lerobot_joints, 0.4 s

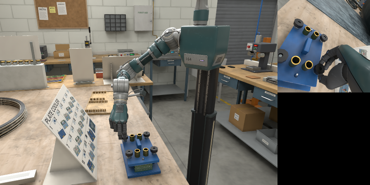R joints 40 39 -55 99 50 -57 4, 549 -62 86, 2 0 -100, 72 69 2, 17, tips 12 32 123, 24 67 125, 6 61 123, -10 42 56, -22 41 51. Torso joints 874. Base. Camera 1042 530 545, -67 -67 -32, -71 71 0
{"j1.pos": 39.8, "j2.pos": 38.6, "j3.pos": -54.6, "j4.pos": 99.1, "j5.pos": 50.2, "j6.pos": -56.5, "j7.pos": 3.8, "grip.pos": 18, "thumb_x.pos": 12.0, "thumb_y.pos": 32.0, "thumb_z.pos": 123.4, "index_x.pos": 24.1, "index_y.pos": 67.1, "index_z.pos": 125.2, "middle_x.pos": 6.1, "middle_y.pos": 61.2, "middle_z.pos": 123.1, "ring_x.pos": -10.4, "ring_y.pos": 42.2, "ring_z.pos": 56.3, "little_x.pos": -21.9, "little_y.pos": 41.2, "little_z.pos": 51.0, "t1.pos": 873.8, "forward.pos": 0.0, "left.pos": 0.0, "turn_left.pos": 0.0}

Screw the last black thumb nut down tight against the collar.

{"j1.pos": 36.3, "j2.pos": 36.5, "j3.pos": -52.5, "j4.pos": 103.5, "j5.pos": 35.8, "j6.pos": -62.1, "j7.pos": 23.2, "grip.pos": 2, "thumb_x.pos": 24.0, "thumb_y.pos": 45.0, "thumb_z.pos": 119.3, "index_x.pos": 22.1, "index_y.pos": 57.5, "index_z.pos": 122.4, "middle_x.pos": 6.3, "middle_y.pos": 60.6, "middle_z.pos": 122.8, "ring_x.pos": -10.7, "ring_y.pos": 42.3, "ring_z.pos": 56.3, "little_x.pos": -21.4, "little_y.pos": 41.1, "little_z.pos": 50.9, "t1.pos": 874.0, "forward.pos": -0.1, "left.pos": 0.1, "turn_left.pos": 0.0}
